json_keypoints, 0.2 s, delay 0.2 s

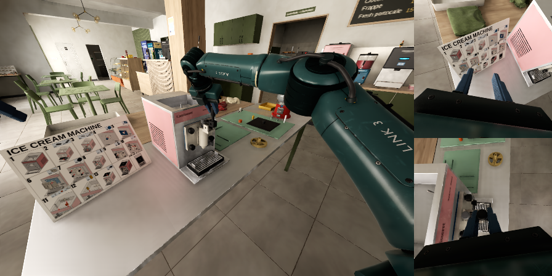R 650 -156 346, 40 -39 -83, -70 -72 1, 20. L 511 381 412, 64 0 -77, 0 -100 0, 43. Base. Camera 118 -18 531, 85 -18 -50, -20 -98 0
{"right": {"points": [602.3, -108.6, 445.1, 663.9, -141.4, 345.5, 636.3, -169.9, 345.7]}, "left": {"points": [433.8, 380.5, 504.4, 510.5, 349.1, 412.1, 510.7, 412.0, 412.3]}, "base": [0.0, 0.0, 0.000]}

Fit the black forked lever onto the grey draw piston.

{"right": {"points": [601.0, -106.8, 435.4, 656.6, -147.1, 336.5, 642.5, -161.5, 336.5]}, "left": {"points": [433.7, 380.3, 504.6, 510.3, 348.9, 412.2, 510.6, 411.9, 412.5]}, "base": [-0.1, 0.1, 0.000]}
